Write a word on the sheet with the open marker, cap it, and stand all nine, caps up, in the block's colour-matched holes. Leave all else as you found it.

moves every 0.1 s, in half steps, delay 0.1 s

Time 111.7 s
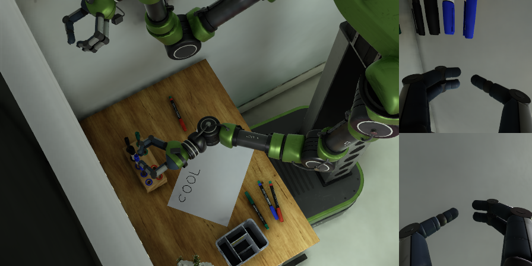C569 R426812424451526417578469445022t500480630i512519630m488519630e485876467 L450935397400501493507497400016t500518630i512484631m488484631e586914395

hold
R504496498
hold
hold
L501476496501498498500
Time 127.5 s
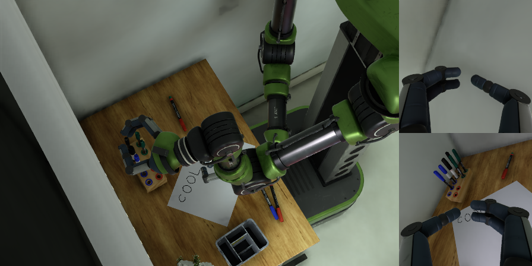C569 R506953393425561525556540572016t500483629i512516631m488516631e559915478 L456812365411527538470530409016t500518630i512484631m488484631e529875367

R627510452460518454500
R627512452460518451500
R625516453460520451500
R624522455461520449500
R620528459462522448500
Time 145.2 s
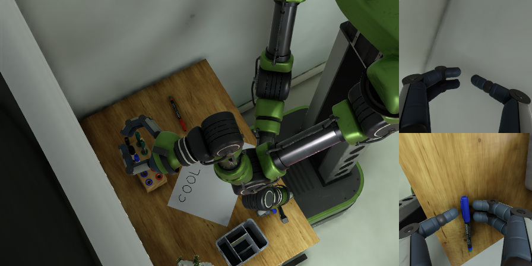C569 R556988371500600500409500458023t500479629i512520631m488520631e552904445 L456812366411527538470530409016t500518630i512484631m488484631e529875367

hold
hold
Rt500504500i500496500m500496500
Rt500505500i500495500m500495500
Rt500505500i500495500m500495500
Rt500505500i500495500m500495500
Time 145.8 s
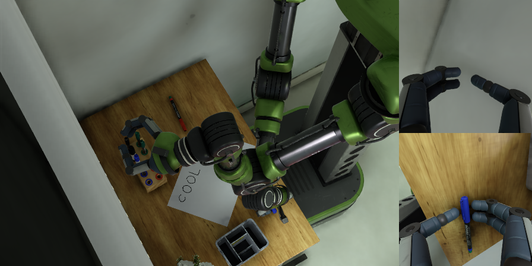C569 R556988371500600500409500458016t500483629i512516631m488516631e552904445 L456812365411527538470530409016t500518630i512484631m488484631e529875367

Rt500505500i500495500m500495500
Rt500505500i500495500m500495500
Rt500499500i500495500m500500499
Rt500501499i500498499m500498499
Rt500504497i500497498m500496498
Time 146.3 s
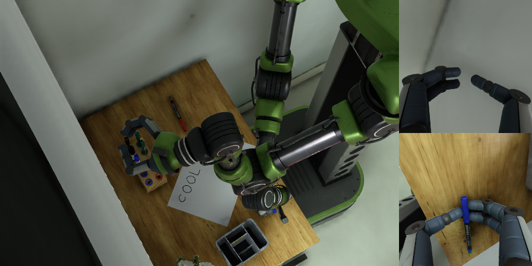C569 R556988371500600500409500458008t500486630i512511632m488513631e552904445 L456812365411527538470530409016t500518630i512484631m488484631e529875367

Rt500508495i500497496m500495497
Rt500507496i500496497
Ri500495497m500495497
Rt500505498
hold
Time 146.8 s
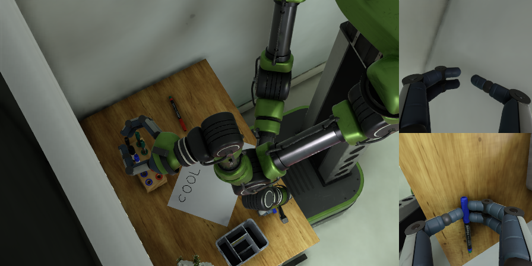C569 R556988371500600500409500458006t500489628i512511630m488511630e552904445 L456812365411527538470530409016t500518630i512484631m488484631e529875367

hold
R502484501
R502472501499498502500
R498462503496488505500
R493462509493474512500
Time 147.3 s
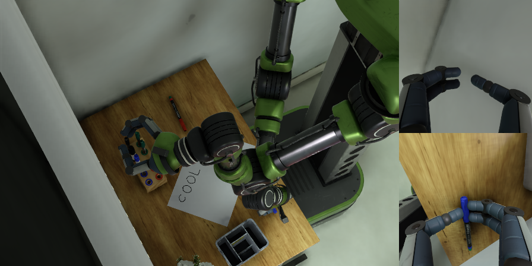C569 R556986371500600500409499458005t500489628i512511630m488511630e553904446 L456812365411527538470530409016t500518630i512484631m488484631e529875367

R485468513487454520500
R475480519482438526500
R466490521481428531500
R456494524483424532500
R448496525485420532500
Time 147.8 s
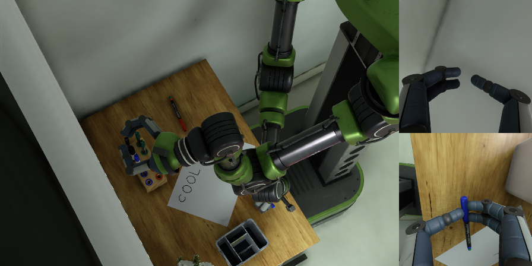C569 R551981374486598485434479428005t500489628i512511630m488511630e556909455 L456812365411527538470530409016t500518630i512484631m488484631e529875367

R442496523491420531500
R433494521498418529500
R428492517505418529500
R422488518515420527500
R421482517522422524500
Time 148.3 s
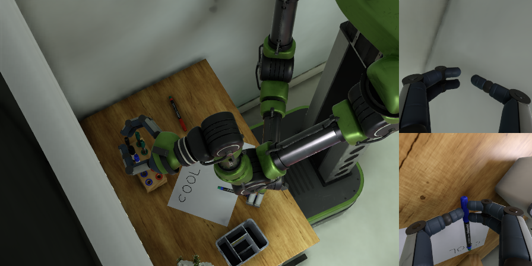C569 R537980378479593470493468405005t500489628i512511630m488511630e556912463 L456812365412527538470530409016t500518630i512484631m488484631e529875367

R418476517530424523500
R418472514536426523500
R418466514541430522500
R418462514547434521500
R418458514550436521500
